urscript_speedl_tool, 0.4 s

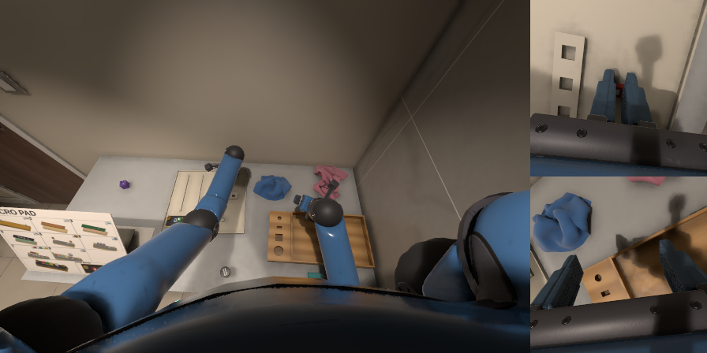R 163 678 310, 2 87 50, 92 18 -34, 94. L -192 813 483, -33 94 0, 0 0 100, 13. Base. Camera 840, 0 84 54, 100 0 0

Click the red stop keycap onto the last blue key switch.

speedl(in_tool([0.000, 0.000, 0.000, 0.00, 0.00, 0.00]), a=5) # right
rq_move(0) # right
speedl(in_tool([0.018, -0.006, -0.035, 0.00, 0.00, 0.00]), a=5) # left
rq_move(254) # left
set_base([0.000, 0.000, 0.000])
